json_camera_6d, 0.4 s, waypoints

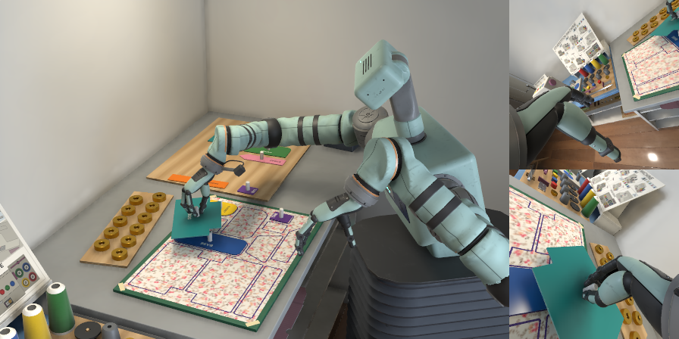R -150 108 1595, 1 89 45, -90 21 -39, 5, tips 13 30 104, 20 47 106, 5 48 105. L 133 141 1134, 0 90 44, 99 -6 13, 81, tips 13 10 103, 18 -89 104, 3 -90 105. Base. Camera 885, 0 -90 -44
{"right": {"position": [-0.150, 0.108, 1.595], "rotation": [0.439, 0.400, -0.805, -0.898, 0.207, -0.388], "gripper": 0.005, "thumb": [0.013, 0.030, 0.104], "index": [0.020, 0.047, 0.106], "middle": [0.005, 0.048, 0.105]}, "left": {"position": [0.133, 0.141, 1.134], "rotation": [-0.142, -0.440, 0.887, 0.990, -0.063, 0.127], "gripper": 0.081, "thumb": [0.013, 0.010, 0.103], "index": [0.018, -0.089, 0.104], "middle": [0.003, -0.090, 0.105]}, "base": [0.000, 0.000, 0.000]}

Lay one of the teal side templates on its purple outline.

{"right": {"position": [-0.194, 0.175, 1.478], "rotation": [0.060, 0.444, -0.894, -0.998, 0.022, -0.056], "gripper": 0.000, "thumb": [0.013, 0.035, 0.104], "index": [0.020, 0.043, 0.104], "middle": [0.005, 0.045, 0.104]}, "left": {"position": [0.133, 0.141, 1.134], "rotation": [-0.141, -0.440, 0.887, 0.990, -0.062, 0.127], "gripper": 0.081, "thumb": [0.013, 0.010, 0.103], "index": [0.018, -0.089, 0.104], "middle": [0.003, -0.090, 0.105]}, "base": [0.000, 0.000, 0.000]}
